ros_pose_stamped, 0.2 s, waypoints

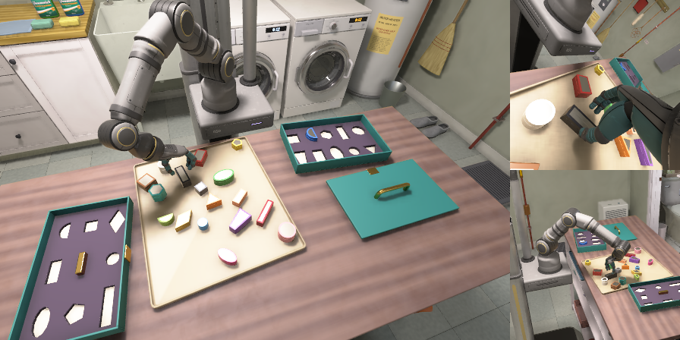R 382 -191 913, 0 0 -100, -23 97 0, 37, tips 12 15 104, 20 64 105, 6 64 105. Base. Camera 905 -142 1478, -61 21 -76, 31 95 2
pose: {position: {x: 0.3825, y: -0.1913, z: 0.9126}, orientation: {x: 0.117, y: -0.993, z: 0.001, w: 0.001}}
gripper: {position: 0.0367}
thumb: {thumb_x: 0.0122, thumb_y: 0.0147, thumb_z: 0.1042}
index: {index_x: 0.0200, index_y: 0.0640, index_z: 0.1054}
middle: {middle_x: 0.0056, middle_y: 0.0640, middle_z: 0.1053}
base: {forward: 0.0000, left: 0.0000, turn_left: 0.000}

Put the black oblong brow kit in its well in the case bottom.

pose: {position: {x: 0.3823, y: -0.1913, z: 0.8973}, orientation: {x: 0.117, y: -0.993, z: 0.000, w: 0.000}}
gripper: {position: 0.0326}
thumb: {thumb_x: 0.0132, thumb_y: 0.0177, thumb_z: 0.1042}
index: {index_x: 0.0200, index_y: 0.0610, index_z: 0.1054}
middle: {middle_x: 0.0056, middle_y: 0.0610, middle_z: 0.1053}
base: {forward: -0.0001, left: 0.0000, turn_left: 0.000}
